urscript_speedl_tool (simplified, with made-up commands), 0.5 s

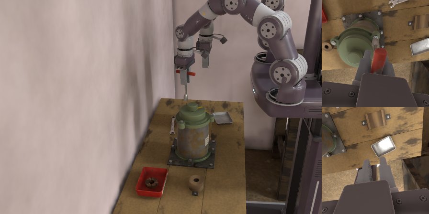R 193 655 1603, 0 100 0, 24 0 97, 18. L 80 646 1397, 0 100 -1, 49 1 87, 19. Base. Camera 1728, -2 48 87, 100 5 0

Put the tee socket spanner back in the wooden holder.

right: speedl(in_tool([0.000, 0.000, 0.000, 0.00, 0.00, 0.00]), a=5)
right: rq_move(205)
left: speedl(in_tool([-0.003, -0.063, -0.043, 0.00, 0.00, -0.28]), a=5)
left: rq_move(255)
set_base([0.000, 0.000, 0.000])
